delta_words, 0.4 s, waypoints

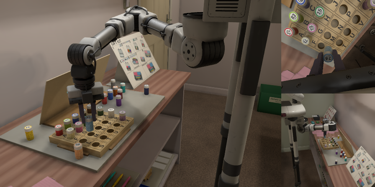R -183 400 723, 0 100 1, 94 -1 34, 25. Base. Camera 525, 0 39 92, 100 1 0

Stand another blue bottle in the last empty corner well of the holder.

R right 22 down 35 near 28 tipaway 0 close 8 B500500500
